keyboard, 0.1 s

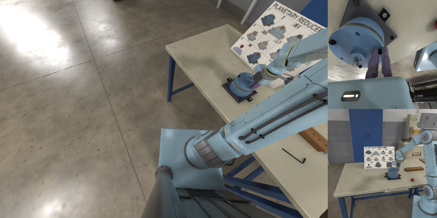R 470 468 353, 0 100 0, -10 0 -100, 8. Camera 1429, 0 90 43, 100 0 0

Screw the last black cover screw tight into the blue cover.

> a1 e11 x8
